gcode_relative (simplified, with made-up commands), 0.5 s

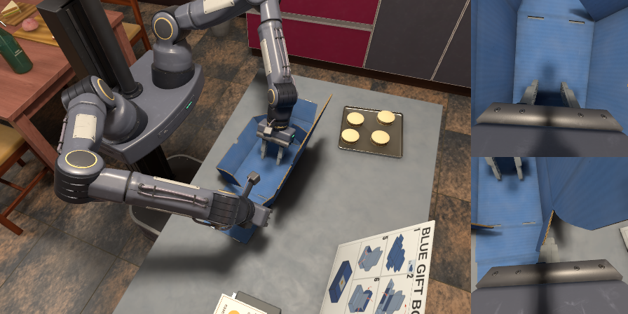R 602 -184 900, 17 53 -83, 98 -6 16, 0. L 525 17 867, 0 -34 -94, -100 1 0, 45. Base. Camera 830 -576 1759, -37 48 -79, 86 50 -10

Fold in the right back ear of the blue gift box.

T1 G91 G1 X-45.7 Y32.8 Z4.5 A-12.2 B-0.7 C-1.0 S0.1
T2 G91 G1 X0.3 Y0.1 Z-0.2
